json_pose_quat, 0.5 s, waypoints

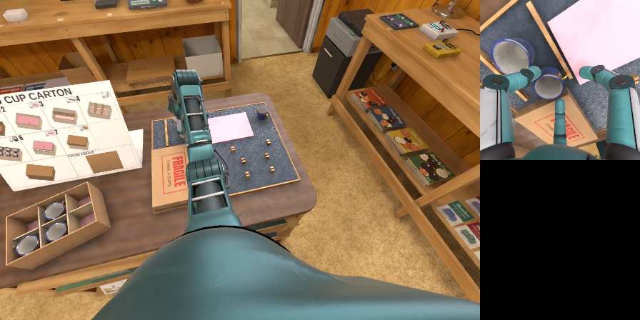R 663 40 68, 0 -5 -100, -85 -52 3, 67, tips 0 -42 153, 36 21 152, -37 21 153. Base. Camera 99 -16 658, 54 -12 -83, -23 -97 0
{"arm": {"position": [0.663, 0.040, 0.068], "rotation": [0.024, 0.872, -0.489, 0.012], "gripper": 0.067, "thumb": [0.000, -0.042, 0.153], "index": [0.036, 0.021, 0.152], "middle": [-0.037, 0.021, 0.153]}, "base": [0.000, 0.000, 0.000]}

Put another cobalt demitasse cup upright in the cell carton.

{"arm": {"position": [0.663, 0.040, 0.062], "rotation": [0.023, 0.872, -0.489, 0.013], "gripper": 0.059, "thumb": [0.000, -0.035, 0.153], "middle": [-0.032, 0.018, 0.154]}}
